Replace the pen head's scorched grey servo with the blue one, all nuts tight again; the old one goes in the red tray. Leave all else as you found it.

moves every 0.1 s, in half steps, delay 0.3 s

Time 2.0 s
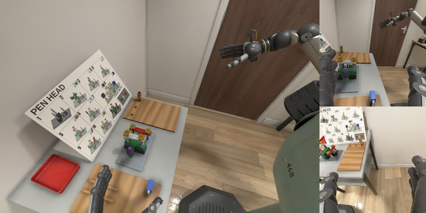C548 R590595418414551507515512598126t500425645i523584642m500574647r477584642e693590360 L489604277544507589590494456126t500576645i523426647m500426647r477426647e518610167

hold
hold
R499500497502498501500t500502500m500499500e496506505 L498500493500498500500
R494500493504496500500t500505500m500495500e491514512 L495500485
R489500489509490499500t500508500m500492500e487518518 L493500474500494500500
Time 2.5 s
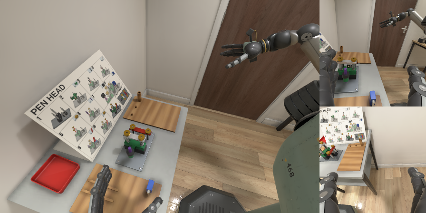C548 R590595418414551507515512598126t500424645i523602629m500574647r477602629e693590360 L489603277544507589590494456126t500576645i523426647m500426647r477426647e518610167

R484498485511486498500t500510500m500490500e486512520 L491500460500490500500
R480500480516482497500t500511500m500490500 L493500446500488500500
R476502474520478497500t500509500m500490500 L492498437500486500500
R469502469525472497500t500507499m500489499 L493498433500484500500
R463504467529468498500t500506499m500489499 L493498435502484501500
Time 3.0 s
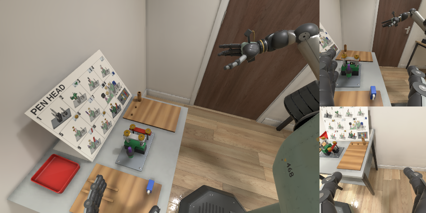C548 R586596415414551502505503600109t500435645i523602629m500562647r477602629e691593364 L486604269538507592592494462126t500576645i523426647m500426647r477426647e523610160

R458506465533462498500t500506500m500489500 L495500434502484501500
R455506461537456499500t500507500m500489500 L499500435500484500500
R449506455540452500500t500508500m500489500 L501498436501484498500
R447508454542450501500t500509500m500488500 L503498437501484498500
R447510454542448501500t500509500m500488500 L504500438500486500500
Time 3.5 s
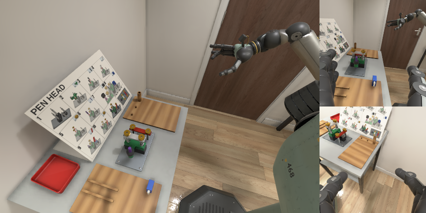C548 R575597406417555489472475593084t500444645i523602629m500547647r477602629e688589371 L484604251523507597597494477126t500576645i523426647m500426647r477426647e537608146

R449510455542448501500t500509500m500488500 L506500438500486500500
R450510457542448503500t500509500m500488500 L510498440500484500500
R450510457541448505500t500509500m500495500 L512498440502484501500
R452512458540448507500t500509500m500495500 L514498441502486501500
R452512458540446507500t500510500 L513500443500486500500
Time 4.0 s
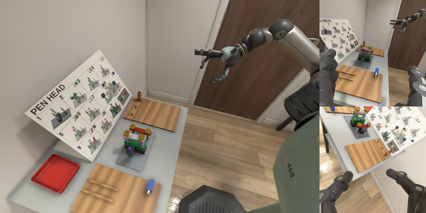C548 R560600394426562473435445552056t500456645i523602629m500529647r477602629e678580384 L484604234509507599599493492126t500576645i523426647m500426647r477426647e554606136

R454512459540446507500t500511500 L513500454500488500500
R454512459540444509500t500502500 L514498463500490500500
R455514461539444510500t500512497i500497502m500481494r500498502 L510498474500492500500
R457514462537446510500t500502499i500501500m500499500r500501500 L506498485
R457514462535444509500t500505500m500503501
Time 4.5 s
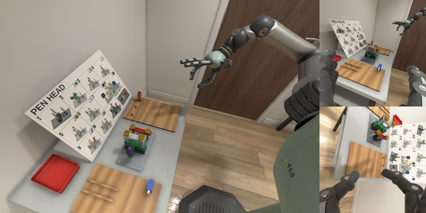C548 R547604383439570463428432490039t500468645i523602629m500525646r477602629e662573398 L487604221496507600600494505126t500576645i523426647m500426647r477426647e568611134

R458516463535444509500
R460516464535444509500
R462516464534442511500
R462516464533442510500
R462518464533440510500
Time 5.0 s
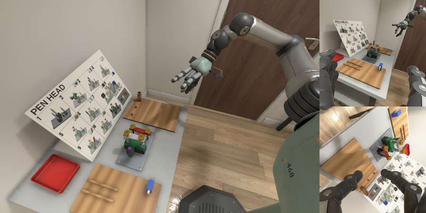C548 R536608374453578459451438439033t500473645i523603629m500523647r477602630e645570406 L488604219494507600600494506126t500576645i523426647m500426647r477426647e569611134

R461518466531440509500e405486507
R463518467531442508500
R465518468531440508500
R467520468529440509500e416472490
R468520471527438508500e427452485
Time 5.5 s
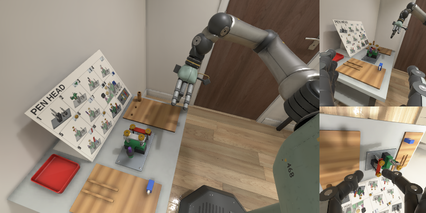C548 R525614364470588462506462408033t500473645i523603629m500524647r477602630e614566411 L488604219494507600600494506126t500576645i523426647m500426647r477426647e569611134

R468520471528438506500e423442477 L504498500
R468522471526438505500e423440471
R470522472526438505500e428438464
R472522472526436505500e429432456
R473522475525438503500e430440452
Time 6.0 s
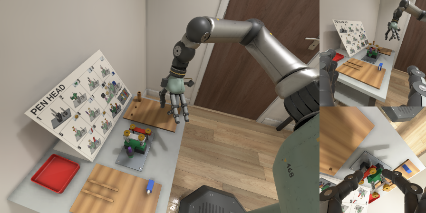C548 R515621356485595472560486421033t500473645i523603629m500524647r477602630e593554406 L488604219494507600600494506126t500576645i523426647m500426647r477426647e569611134

R474522477521442501500e432460453
R478522479519446501500
R481518482517450500500
R485518484515456499500
R487516484513462501500
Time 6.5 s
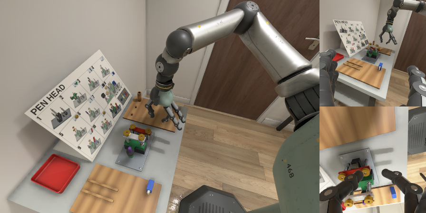C548 R508627349496599487594500466033t500473645i523603629m500524647r477602630e574541394 L488604219494507600600494506126t500576645i523426647m500426647r477426647e570611134

R490512488511468500500
R493510491509476499500
R496508494507482498500
R497506497504486500500
R498502499504492501500
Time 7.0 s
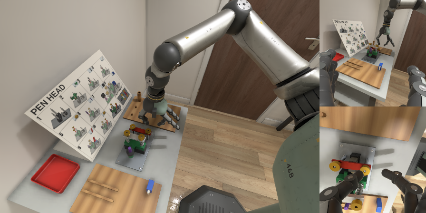C548 R504631346500600497600500499033t500473645i523603629m500524647r477602630e564539386 L488604218494507600600494506126t500576645i523426647m500426647r477426647e570611134

hold
R504498501500500500500
hold
R502498501
hold
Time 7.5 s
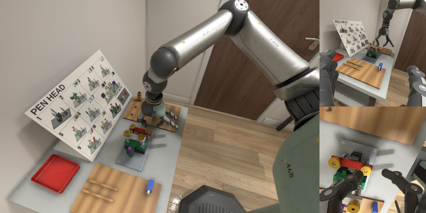C548 R503632345500600500600500506033t500473645i523603629m500524647r477602630e562539384 L488604219494507600600494506126t500576645i523426647m500426647r477426647e570611134

hold
R504498501 L504496501
R506498502
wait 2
L504498501
hold
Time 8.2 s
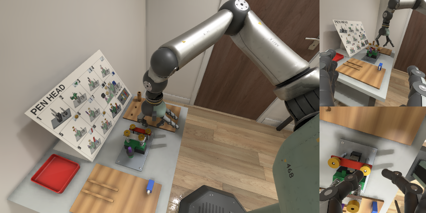C548 R503632345500600500600500506033t500473645i523603629m500524647r477602630e562539384 L488604219494507600600494506126t500576645i523426647m500426647r477426647e570611134

R497508497
R485522490500498500500
R481532488
R486534491
R505524491
R526510488e505498504
R534500485
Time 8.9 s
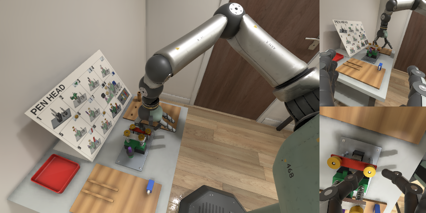C548 R500638343501600500600499507033t500473645i523603629m500524647r477602630e558542381 L488604218494507600600493506126t500576645i523426647m500426647r477426647e570612134

R532500484t500503499
R528500489t500507499
R524500498t500509498
R524500505t500510498
R519498512t500508498
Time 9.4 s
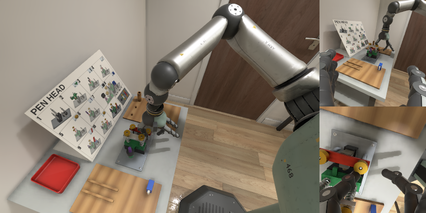C548 R505639339500600500600500507039t500468646i523603629m500524647r477602630e559541382 L488604218494507600600494506126t500576645i523426647m500426647r477426647e570612134

R514498514
R509498521t500502500
R504498523t500499500
R501500526t500498501
R496500526t500496501
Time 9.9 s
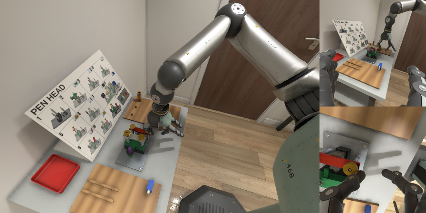C548 R509640341500600500600500507028t500478644i523603629m500524647r477602630e562542385 L488604219494507600600494506126t500576645i523426647m500426647r477426647e570612134

R491500524t500495502
R487498518t500494502
R485498511t500493502
R483498504t500493501
R484500498t500492501
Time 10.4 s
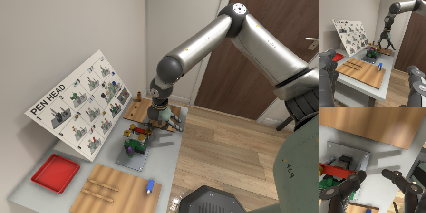C548 R508640347500600500600500507028t500478644i523603629m500524647r477602630e564542387 L488604219494507600600494506126t500576645i523426647m500426647r477426647e570612134

R485498490
R489498485t500494501 L502498501
R491498479
R496498471
R502498467
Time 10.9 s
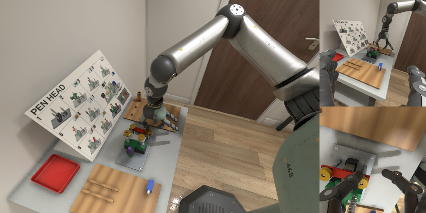C548 R504640348501600501600499506033t500474645i523603629m500524647r477602630e561542385 L488604219494507600600494506126t500576645i523426647m500426647r477426647e570612135

R510498467t500501500
R516498474t500505500
R522498481t500507499
R523500490t500509499
R523500496t500510498
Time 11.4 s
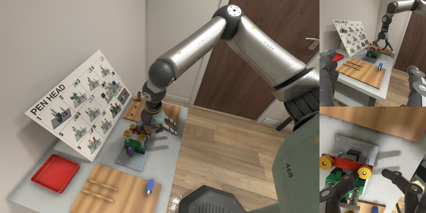C548 R503639341500600500600500507041t500465646i523603629m500524647r477602630e559542382 L488604218494507600600493506126t500576645i523426647m500426647r477426647e570612134

R523500502t500510498
R522500510t500510498e512494509
R517500517t500508498
R511498521
R506500524
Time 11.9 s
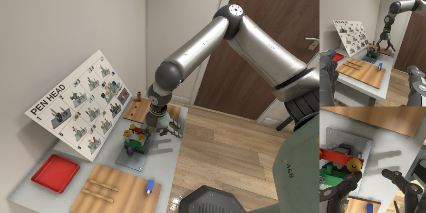C548 R508639339500600500600500508033t500474645i523603629m500524647r477602630e561542384 L488604218494507600600494506126t500576645i523426647m500426647r477426647e570612134

R501500526
R496500526t500498501
R491498522t500496501
R489498517t500495502
R487498512t500494502
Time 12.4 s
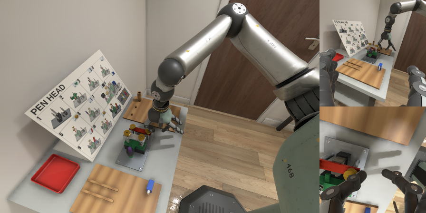C548 R509639345500600500600500507026t500480643i523603629m500524647r477602630e564542387 L488604219494507600600494506126t500576645i523426647m500426647r477426647e570612135

R485500507t500493502
R483500500
R484500492t500492501
R489498485t500492501
R493498478t500493501
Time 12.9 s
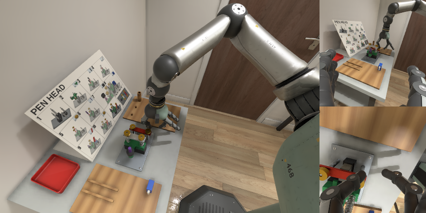C548 R505639348500600500600500507029t500478644i523603629m500524647r477602630e562542386 L488604219494507600600494506126t500576645i523426647m500426647r477426647e570612135

R499498474
R503498475
Rt500502500
Rt500505499
R507500498t500506499
